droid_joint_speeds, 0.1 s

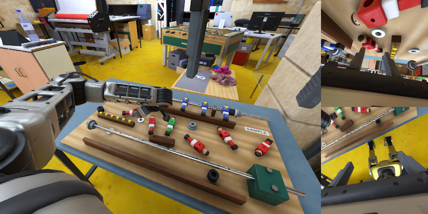R joints 139 8 -88 91 -41 97 -94, 277 37 417, 0 0 -100, 0 -100 0, 110. L joints 72 52 -90 103 43 -111 -48, 445 378 82, 10 71 -70, -99 14 0, 45. Torso joints 398. Base. Head 33 39. Camera 112 46 482, 65 42 -63, 54 -84 0

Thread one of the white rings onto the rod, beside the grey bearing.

[0.00, 0.00, 0.00, 0.00, 0.00, 0.00, 0.00, 0.00, -0.01, -0.01, 0.00, -0.01, 0.00, 0.00, 0.00, 0.59, 0.000, 0.000, 0.000, 0.00, 0.00, 0.00]
